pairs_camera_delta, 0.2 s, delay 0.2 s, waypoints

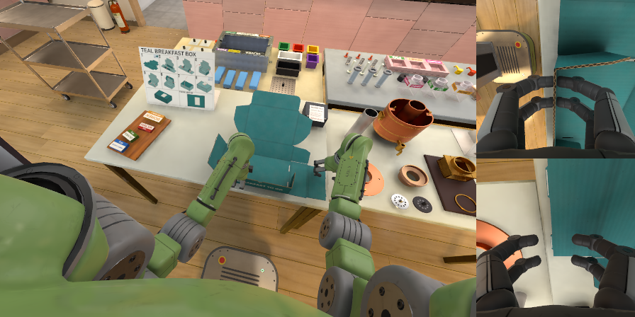R 404 71 839, 2 45 89, -97 -20 12, 46, tips 19 -31 130, 18 31 130, -18 32 130, -18 -31 130. L 8 95 798, 0 53 85, 23 -83 51, 0, tips 18 7 130, 18 -7 130, -18 -7 130, -18 8 131. Base. Camera 1553, 0 -53 -85

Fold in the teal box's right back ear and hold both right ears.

R: position x=+29 y=-39 z=+23 rotation rx=+4.4 ry=+3.6 rz=-1.7 grip=+1 index index_x=+0 index_y=+1 index_z=+0 middle middle_x=+0 middle_y=-1 middle_z=+0 ring ring_x=+0 ring_y=+0 ring_z=+0 | L: position x=+0 y=+1 z=+1 rotation rx=-0.2 ry=+0.3 rz=-0.3 thumb thumb_x=+0 thumb_y=-17 thumb_z=-14 index index_x=+0 index_y=+25 index_z=-17 middle middle_x=+0 middle_y=+26 middle_z=-21 ring ring_x=+0 ring_y=-28 ring_z=-25 | base forward=+0 left=+0 turn_left=+0.0
